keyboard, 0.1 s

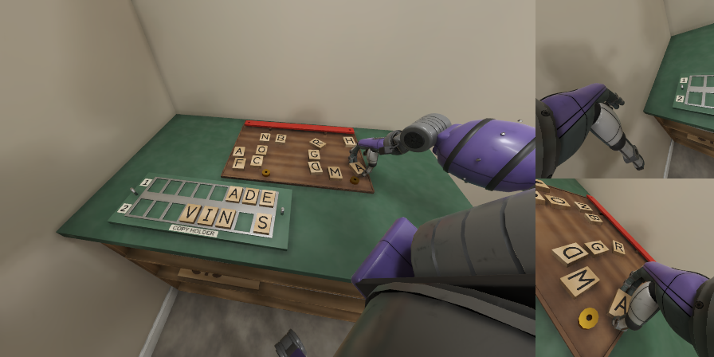R 313 420 447, -1 100 0, -24 0 97, 49, tips 15 14 124, 24 79 125, 7 79 125, -10 41 63. L -472 200 90, 0 100 0, 64 0 -76, 96, tips 15 12 123, 21 -106 124, 4 -106 125, -13 -107 122. Base. Head -40 47. Camera 448, 0 73 68, 100 0 0

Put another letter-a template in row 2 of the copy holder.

R> a2 r5 s1 x15 index 0 -2 0 middle -1 -2 0 ring 0 0 -2
